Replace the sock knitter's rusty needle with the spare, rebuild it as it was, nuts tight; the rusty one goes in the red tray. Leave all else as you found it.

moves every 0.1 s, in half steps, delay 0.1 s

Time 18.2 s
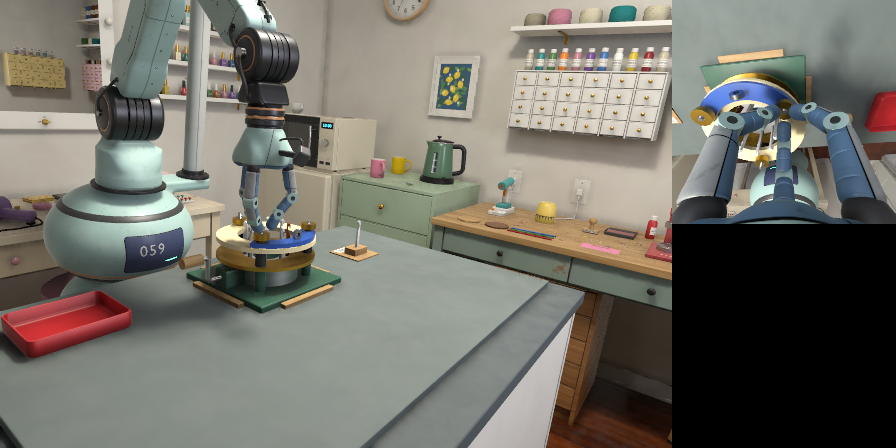C514 R473547433500600500401500483010t500487646i512507646m489506646e421438485

Rt500510495i488493492m513493492
Rt500498502i502501502m497502502
Rt500495503
Rm495503503
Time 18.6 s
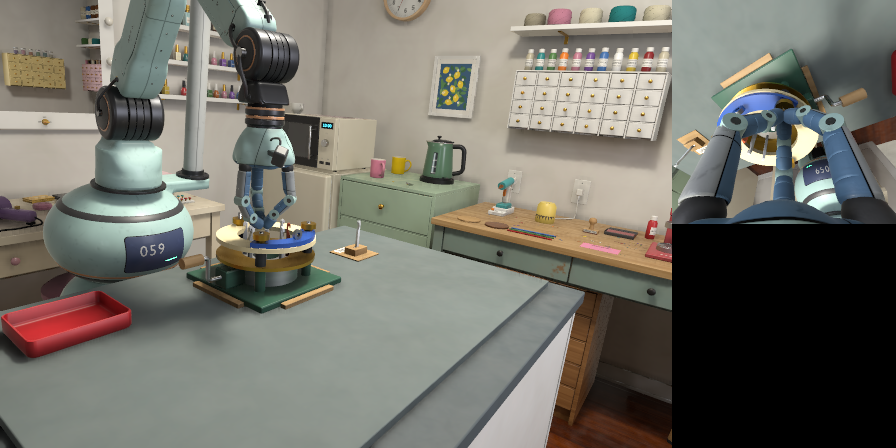C514 R473547433500600500401500512000t500492644i507504644m494504644e421438485

hold
R500502500
R500510500
R500516500500494500500
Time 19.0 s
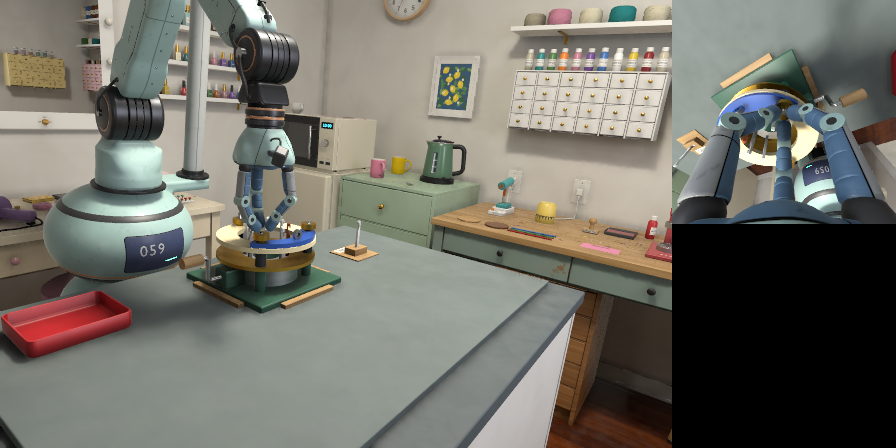C514 R473548433500600500401500512009t500487647i511506647m489507647e422438485

R500512500500454500500
R500508500499412502500
R501508498499394502500
R501506498500388500500i502500501
